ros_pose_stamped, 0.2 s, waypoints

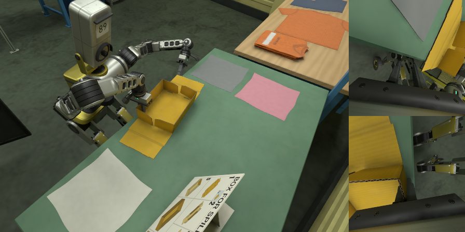R 272 13 839, 4 0 -100, -100 2 -4, 2. L 290 428 799, 7 -70 -71, 8 -70 71, 29. Base. Camera 729 -552 1622, -28 59 -76, 89 45 2
right_pose: {position: {x: 0.2717, y: 0.0132, z: 0.8395}, orientation: {x: -0.700, y: 0.714, z: -0.014, w: 0.011}}
right_gripper: {position: 0.0024}
left_pose: {position: {x: 0.2903, y: 0.4279, z: 0.7989}, orientation: {x: 0.922, y: 0.051, z: 0.018, w: 0.383}}
left_gripper: {position: 0.0290}
base: {forward: 0.0000, left: 0.0000, turn_left: 0.000}

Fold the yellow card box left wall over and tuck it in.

right_pose: {position: {x: 0.2719, y: 0.0132, z: 0.8365}, orientation: {x: -0.701, y: 0.713, z: -0.013, w: 0.010}}
right_gripper: {position: 0.0029}
left_pose: {position: {x: 0.2907, y: 0.4121, z: 0.7914}, orientation: {x: 0.922, y: 0.051, z: 0.019, w: 0.382}}
